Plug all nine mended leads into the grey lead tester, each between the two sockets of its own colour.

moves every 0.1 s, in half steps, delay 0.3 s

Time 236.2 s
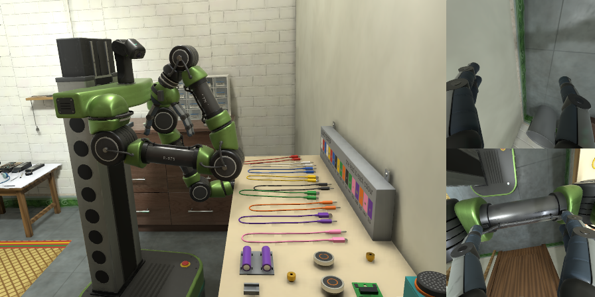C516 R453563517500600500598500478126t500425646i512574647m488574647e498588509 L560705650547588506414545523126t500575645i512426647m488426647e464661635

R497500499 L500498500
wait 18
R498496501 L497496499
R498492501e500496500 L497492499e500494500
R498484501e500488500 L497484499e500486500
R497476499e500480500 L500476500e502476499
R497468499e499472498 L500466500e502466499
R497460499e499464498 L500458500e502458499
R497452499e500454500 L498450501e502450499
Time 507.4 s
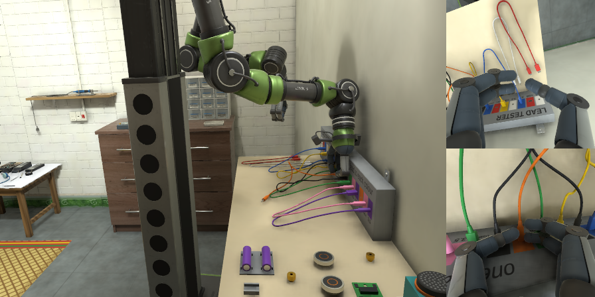C516 R578596487497598520503480598007t500489627i512515631m488512630e500516473 L550569568500600500543500590013t500515629i512486631m488485631e471509599

R494494501
R491490500t500492504
R488480499t500494503m500502501
R486472499
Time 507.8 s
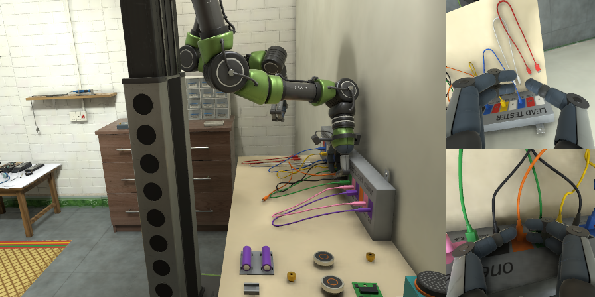C516 R578595488497598520503480598013t500485629i512515631m488515630e500516473 L550569568500600500543500590013t500515629i512486631m488485631e471509599

R481466499504510503500t500499501m500500501
R477462499504520500500t500505498m500498500
R464462496507536496500t500506497m500497499
R452462494510548493500t500505497
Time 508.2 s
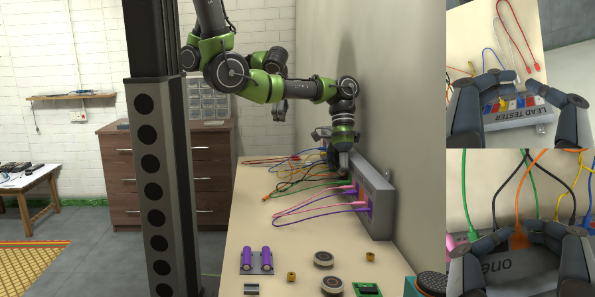C516 R577593488495598521505480598021t500478633i512514631m488518631e499517473 L551569568500600500543500590013t500515629i512486631m488485631e471509599

R435470489511564490500
R421478487512576489500m500499500
R409488487511586490500t500501500
R402494486509592491500
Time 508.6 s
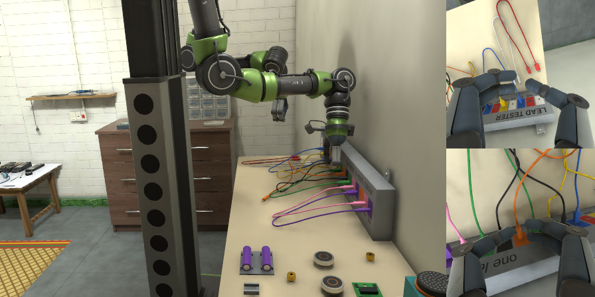C516 R573587488500597524519476595015t500483630i512514631m488515631e493518471 L551569568500600500543500590013t500515629i512486631m488485631e471509599

R400498487505594493500
R401500489503596494500
R406500493502596499500
R409500494499598503500
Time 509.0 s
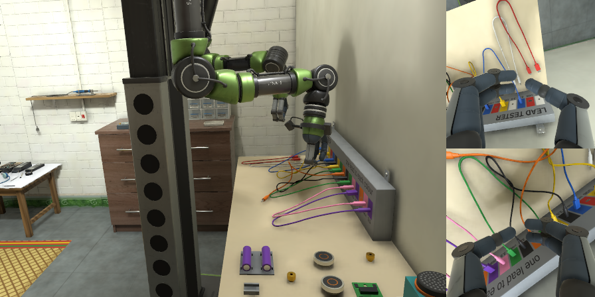C516 R560584486517595526556469577013t500484630i512514631m488515631e477518467 L551569568500600500543500590013t500515629i512486631m488485631e471509599

R411502495498598510500
R416506495499598514500
R423518495500596521500
R429528494502594526500
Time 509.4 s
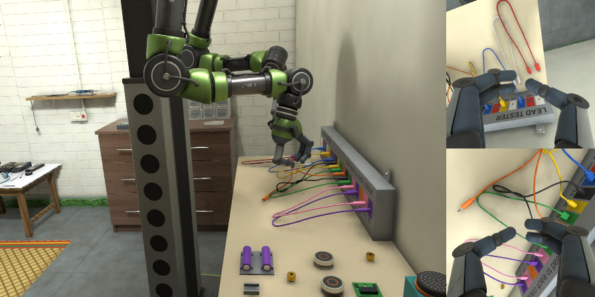C516 R544584484531594512588467533013t500485630i512514631m488515631e458515463 L551569568500600500543500590013t500515629i512486631m488485631e471509599

R441536495504586529500
R452540494507578530500
R465538494508566528500
R476532492509556525500
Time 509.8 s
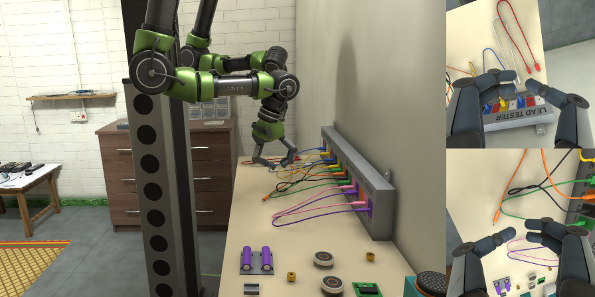C516 R532587483523597498596477484013t500485630i512514631m488515631e454513462 L550569568500600500543500590013t500515629i512486631m488485631e471509599

R484526495509544520500
R489520497507532514500
R495514498505520509500
R497508499
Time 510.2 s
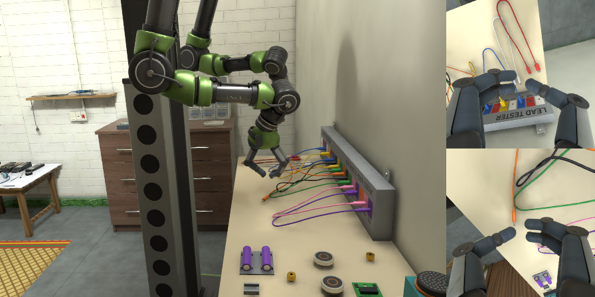C516 R527593482509600496588490453013t500485630i512514631m488515631e454514465 L551569568500600500543500590013t500515629i512486631m488485631e471509599

hold
hold
hold
R496508497502498499500t500498500i500502500m500502500
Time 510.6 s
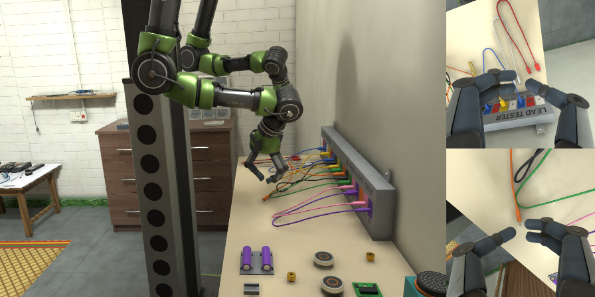C516 R525595481502600498581498441013t500485630i512514631m488515631e456514467 L551569568500600500543500590013t500515629i512486631m488485631e471509599

R493518495502496499500
R490530494500494500500i500502500
R489538492500494500500
R492546493500494500500
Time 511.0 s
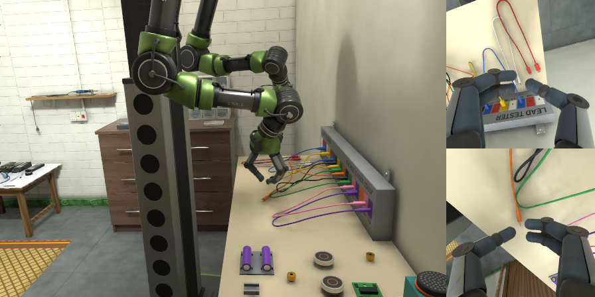C516 R525596481502600499581498441014t500484630i512515631m488515631e456514467 L551569568500600500543500590013t500515629i512486631m488485631e471509599

R494550497
R496548497
R497542499500498500500
R500534500
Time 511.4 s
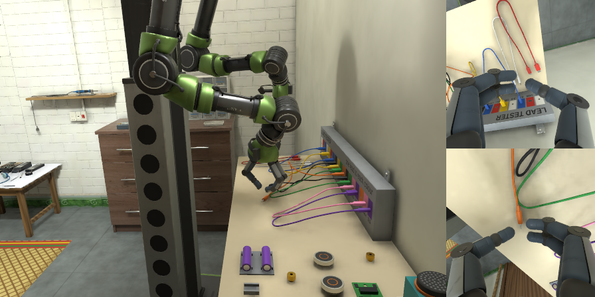C516 R524602480502600499582498443017t500483630i512516631m488516631e457515467 L551569568500600500543500590013t500515629i512486631m488485631e471509599

R500526500
R502516504
R504508507
R507504512
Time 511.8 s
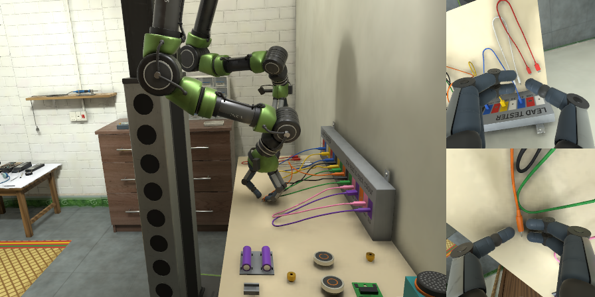C516 R523609480501600499583498444017t500483630i512516631m488516631e459515468 L551569568500600500543500590013t500515629i512486631m488485631e471509599

R510504515t500499501
R511502517t500498501
R513502516
R508504511t500497502
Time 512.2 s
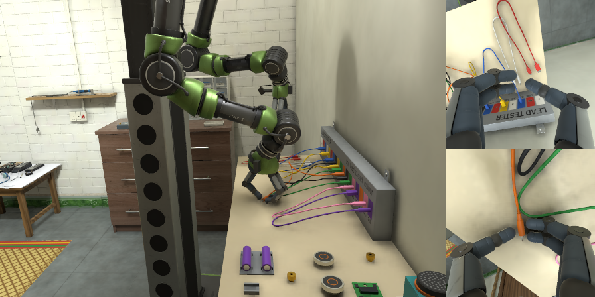C516 R524610481501600499583498444015t500484628i512516631m488516631e461516467 L550569568500600500543500590013t500515629i512486631m488485631e471509599

R506506506
R501506502
Rt500497503
Rt500496503
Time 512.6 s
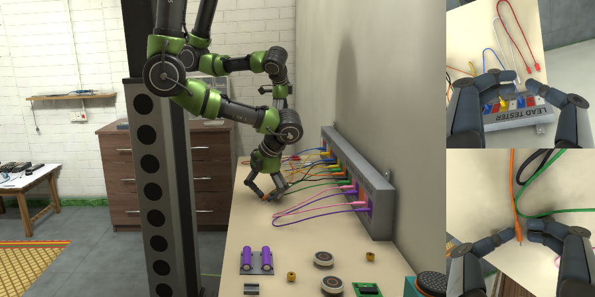C516 R525610483501600499583499445016t500484628i512516631m488516631e462516467 L551569568500600500543500590013t500515629i512486631m488485631e471509599

Rt500496504
hold
Rt500495504
Rt500501503i500496500m500496500
R500506500499500498500t500503502i500495500m500495500
R500508500497500495500t500504501i500495500m500495500
R500510500492500489500t500504501i500495500m500495500
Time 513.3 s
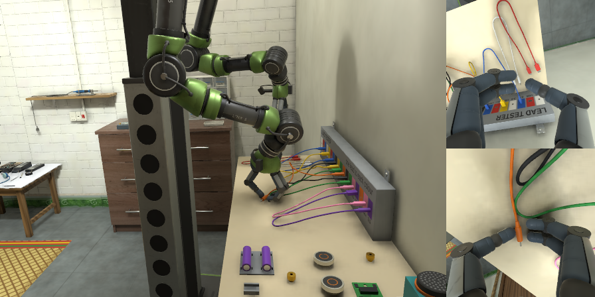C516 R525610483501600499583499445016t500484628i512516631m488516631e462516467 L550569568500600500543500590013t500515629i512486631m488485631e471509599

R500510500487502480500t500504501i500495500m500495500
R500512500482502475500t500498502i500495500m500500499
R500512500484500474500t500498501i500499499m500499499
R502512499488500481500t500507497i500493496m500492496
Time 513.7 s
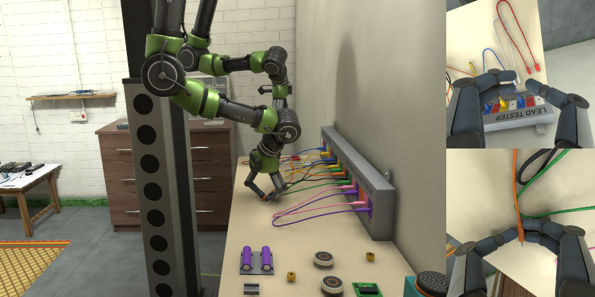C516 R525610484504600497583495445006t500488628i512511631m488511631e461516466 L550569568500600500543500590013t500515629i512486631m488485631e471509599

Rt500514491i500487491m500485491
Rt500519486i500482488m500481488
Rt500517488
R500508500499500498500
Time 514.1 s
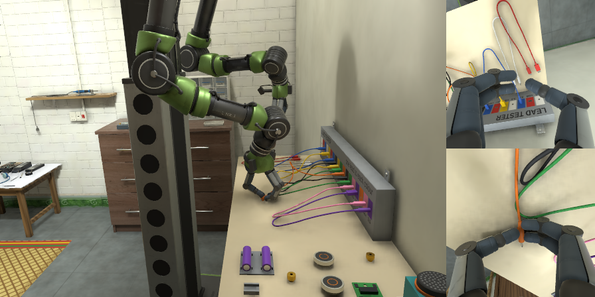C516 R525610484516598490582481445002t500491626i512509630m488511630e456514463 L550569568500600500543500590013t500515629i512486631m488485631e471509599

Ri500483490
hold
hold
R500500500
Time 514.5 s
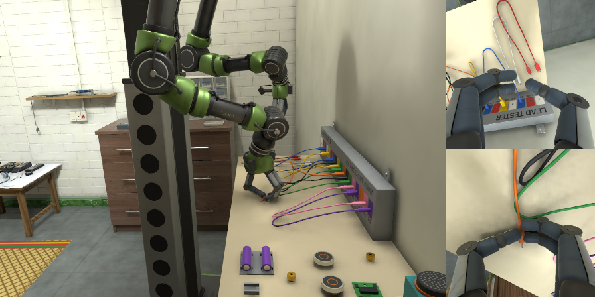C516 R525611483517598489581480445000t500493624i512508629m488510630e455514462 L550569568500600500543500590013t500515629i512486631m488485631e471509599

R499492498
R499484498501500502500
R499478498502500504500
R500470500504500507500
R500464500505500509500
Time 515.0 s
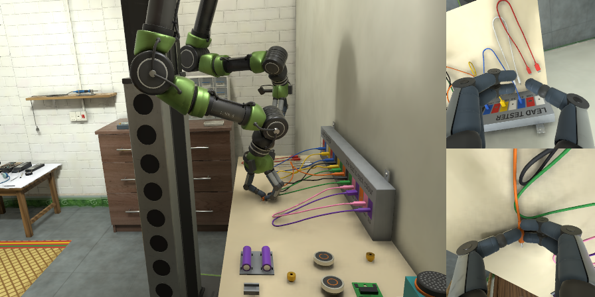C516 R525610483517598489581479445000t500492625i512507629m488509630e455514462 L551569568500600500543500590013t500515629i512486631m488485631e471509599

R502468499
R502476499
R500486500
hold
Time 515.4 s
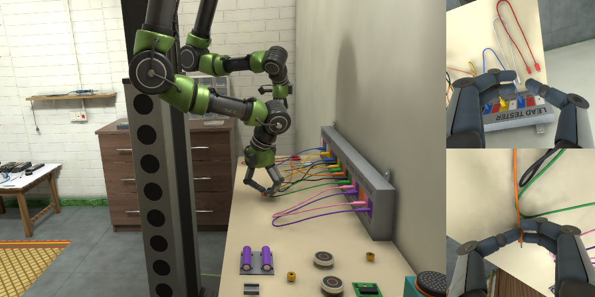C516 R525605483514599491582484445000t500492625i512507630m488509630e454514463 L551569568500600500543500590013t500515629i512486631m488485631e471509599

hold
hold
hold
R503492496499494498500
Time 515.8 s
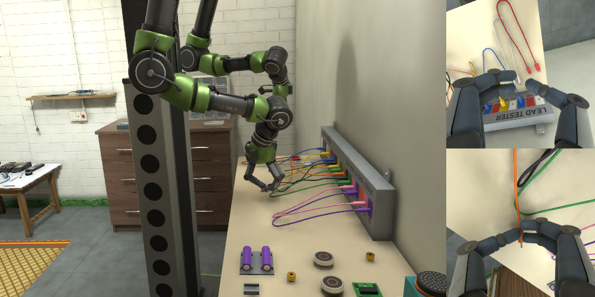C516 R525603483513599491582484445000t500492625i512507630m488509630e454514463 L551569568500600500543500590013t500515629i512486631m488485631e471509599

R506482490498484496500
R511468483496472493500
R514454475495460491500
R521438466495446487500
R525426457494434485500
